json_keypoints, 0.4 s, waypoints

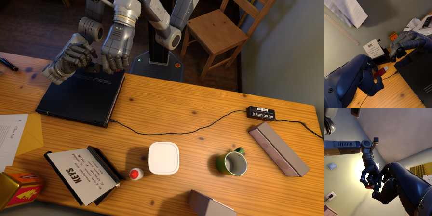R 556 -111 232, 19 98 0, -26 5 96, 10, tips 17 29 106, 18 64 108, 6 43 74, -10 40 66, -22 39 60. L 570 -53 220, 26 -4 -96, -95 18 -26, 6, tips 18 -32 107, 18 -60 108, 7 -45 63, -10 -43 56, -22 -41 51. Base. Camera 854 127 631, -39 -2 -92, -14 99 3
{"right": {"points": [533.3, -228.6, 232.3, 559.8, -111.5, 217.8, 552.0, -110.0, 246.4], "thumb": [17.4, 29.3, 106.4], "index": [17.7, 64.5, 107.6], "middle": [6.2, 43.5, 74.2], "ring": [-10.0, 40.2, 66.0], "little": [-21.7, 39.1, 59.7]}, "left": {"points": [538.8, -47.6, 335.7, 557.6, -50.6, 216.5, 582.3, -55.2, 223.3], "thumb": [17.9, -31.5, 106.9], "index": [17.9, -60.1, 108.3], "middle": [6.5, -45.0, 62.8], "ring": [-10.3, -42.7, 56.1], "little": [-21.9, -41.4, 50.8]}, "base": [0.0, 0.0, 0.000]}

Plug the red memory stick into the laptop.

{"right": {"points": [535.9, -222.7, 232.1, 561.1, -105.3, 217.6, 552.8, -103.8, 246.2], "thumb": [17.5, 29.2, 106.2], "index": [17.6, 64.6, 107.6], "middle": [6.3, 43.6, 73.6], "little": [-21.5, 39.1, 59.8]}, "left": {"points": [538.8, -47.6, 335.4, 560.5, -51.1, 217.0, 579.4, -54.6, 222.2], "thumb": [17.5, -39.6, 102.9], "index": [19.8, -49.2, 101.6], "middle": [6.5, -44.5, 63.5], "ring": [-10.6, -42.1, 55.8], "little": [-21.5, -41.4, 50.7]}}
